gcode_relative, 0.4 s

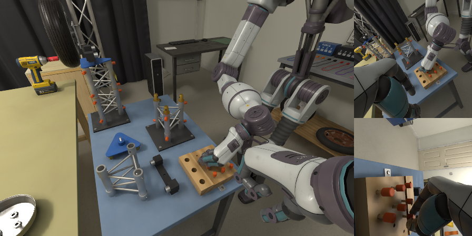R 543 162 762, 42 -58 -70, 81 59 0, 0, tips 22 44 153, 24 73 155, 9 54 90. L 601 440 975, 0 0 -100, 0 100 0, 11, tips 21 -36 153, 23 -81 155, 8 -54 92. Base. Camera 797 528 1283, -29 -75 -60, -93 36 -1

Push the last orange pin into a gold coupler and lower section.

T1 G91 G1 X-0.2 Y-0.2 Z36.1 A0.4 B0.6 C0.0 S0.0
T1 M100 (thumb) 0.2 1.0 -0.4
T1 M100 (index) 0.6 -1.0 -0.3
T1 M100 (middle) 0.0 0.5 -4.8
T2 G91 G1 X0.0 Y0.0 Z0.0 A0.0 B0.0 C0.0 S11.3
